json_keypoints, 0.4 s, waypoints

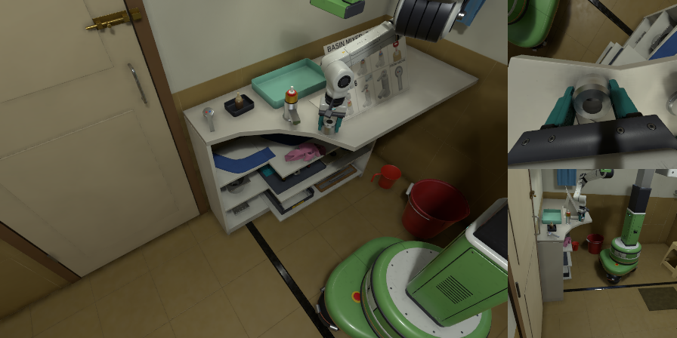R 544 -29 819, 0 1 -100, 75 66 0, 54. Base. Camera 6 673 1587, 54 -35 -77, -58 -81 -4
{"arm": {"points": [544.2, -29.7, 939.0, 516.2, -53.6, 818.9, 571.8, -4.2, 819.2]}, "base": [0.0, 0.0, 0.000]}

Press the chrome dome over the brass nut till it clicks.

{"arm": {"points": [544.0, -29.7, 957.3, 519.6, -50.5, 837.2, 568.1, -7.4, 837.4]}, "base": [0.0, -0.1, 0.000]}
